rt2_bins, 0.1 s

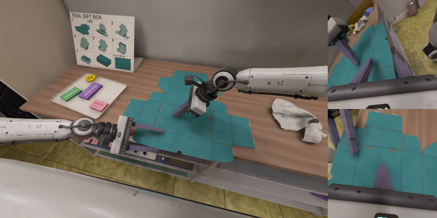R 466 24 19, 2 50 -86, 100 -4 0, 0. L 335 79 5, 23 -86 -46, -87 3 -49, 66. Base. Head 11 52. Camera 143 15 461, 61 12 -78, 20 -98 0

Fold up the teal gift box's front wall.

0 128 128 128 128 128 128 255 127 126 134 128 126 130 124 128 128 128 128 128
